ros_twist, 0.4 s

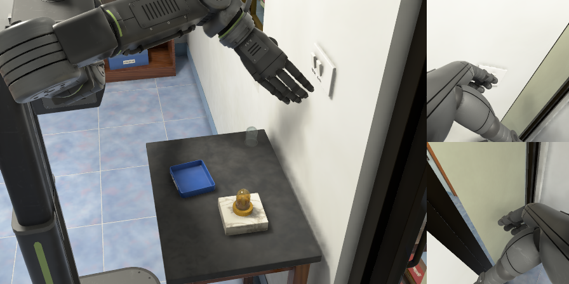R 450 -378 627, 68 28 -68, 20 -96 -20, 81, tips 13 -10 103, 18 89 104, 3 90 105, -11 90 102, -24 88 86. L 447 53 539, -17 -93 -34, -97 21 -9, 81, tips 13 10 103, 18 -89 104, 3 -89 105, -11 -90 102, -24 -88 86. Base. Camera 127 -1109 1088, 19 76 -62, 97 -24 0

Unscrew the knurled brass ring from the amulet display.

right_twist: {linear: {x: 0.000, y: 0.000, z: 0.000}, angular: {x: 0.00, y: 0.00, z: 0.00}}
right_gripper: {position: 0.081}
right_thumb: {thumb_x: 0.000, thumb_y: 0.000, thumb_z: 0.000}
right_index: {index_x: 0.000, index_y: 0.000, index_z: 0.000}
right_middle: {middle_x: 0.000, middle_y: 0.000, middle_z: 0.000}
right_ring: {ring_x: 0.000, ring_y: 0.000, ring_z: 0.000}
right_little: {little_x: 0.000, little_y: 0.000, little_z: 0.000}
left_twist: {linear: {x: 0.003, y: -0.032, z: 0.012}, angular: {x: -1.27, y: 2.21, z: -0.10}}
left_gripper: {position: 0.081}
left_thumb: {thumb_x: 0.000, thumb_y: 0.000, thumb_z: 0.000}
left_index: {index_x: 0.000, index_y: 0.000, index_z: 0.000}
left_middle: {middle_x: 0.000, middle_y: 0.000, middle_z: 0.000}
left_ring: {ring_x: 0.000, ring_y: 0.000, ring_z: 0.000}
left_little: {little_x: 0.000, little_y: 0.000, little_z: 0.000}
cmd_vel: {linear: {x: 0.000, y: 0.000}, angular: {z: 0.000}}
